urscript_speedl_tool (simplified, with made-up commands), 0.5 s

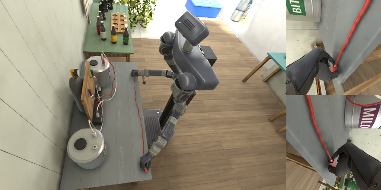R 50 1159 1122, -5 71 71, -99 6 -13, 11, tips 15 29 124, 15 67 126, 6 43 74, -10 40 66, -21 39 60. L 170 1160 176, 13 70 -70, 99 -6 12, 12, tips 15 -28 124, 15 -68 126, 6 -43 74, -10 -40 66, -21 -39 59. Base. Camera 1913, 10 80 59, 99 -13 0

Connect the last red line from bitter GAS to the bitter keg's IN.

right: speedl(in_tool([0.000, 0.000, 0.000, 0.00, 0.00, 0.00]), a=5)
right: rq_move(255)
right: set_thumb([0.004, 0.040, -0.014])
right: set_index([0.007, -0.043, -0.016])
right: set_middle([0.000, 0.000, -0.005])
right: set_ring([0.000, 0.000, -0.004])
right: set_little([0.000, 0.000, -0.004])
left: speedl(in_tool([0.000, 0.000, 0.000, 0.00, 0.00, 0.00]), a=5)
left: rq_move(255)
left: set_thumb([0.000, -0.012, -0.002])
left: set_index([0.001, 0.014, -0.003])
left: set_middle([0.000, 0.000, 0.000])
left: set_ring([0.000, 0.000, 0.000])
left: set_little([0.000, 0.000, 0.000])
set_base([0.000, 0.000, 0.000])
